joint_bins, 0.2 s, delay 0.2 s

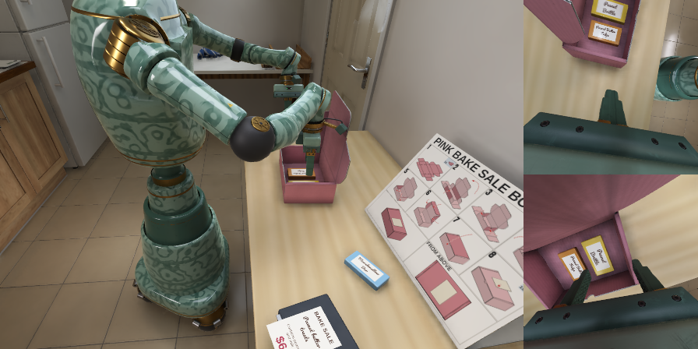R joints 63 34 -70 95 98 -112 104, 484 -174 126, 4 -2 -100, -20 -98 1, 74. L joints 64 39 -69 99 107 -92 -13, 463 117 161, -3 -37 -93, -100 8 0, 0. Torso joints 375. Base. Camera 257 -899 603, 9 82 -57, 100 -10 1

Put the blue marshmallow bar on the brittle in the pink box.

122 155 130 143 115 135 155 171 128 128 128 128 128 128 128 0 128 128 128 128
